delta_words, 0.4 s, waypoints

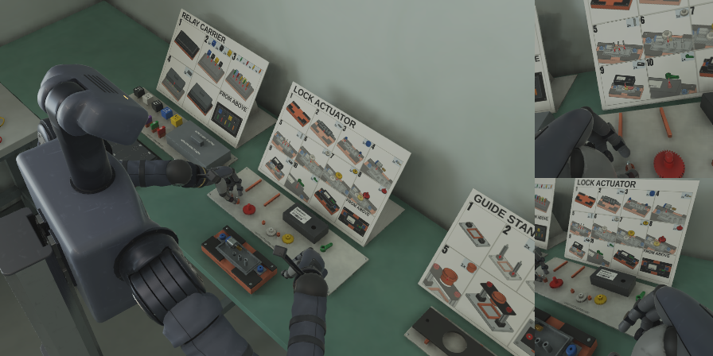R 49 1266 873, -46 81 36, 61 0 79, 14, tips 15 26 124, 15 67 125, 6 43 74, -10 40 66, -21 39 60. L -99 1354 1184, 43 89 -16, -49 9 -87, 6, tips 15 -32 124, 16 -62 125, 6 -43 74, -10 -40 66, -21 -39 59. Camera 1388, 0 73 68, 100 1 0

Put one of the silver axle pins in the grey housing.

R right 0 open 1t500500500i500500500m500500500l500500500 L down 2 close 4t500496500i500503500m500500501r500500501l500500501
